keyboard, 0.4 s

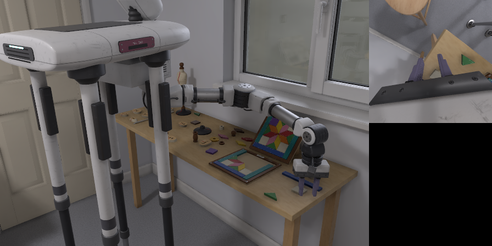R 415 674 1009, 0 100 1, -99 -1 12, 35. Base. Camera 741, -1 36 93, 100 4 0

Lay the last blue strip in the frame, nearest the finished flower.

> d5 w18 q4
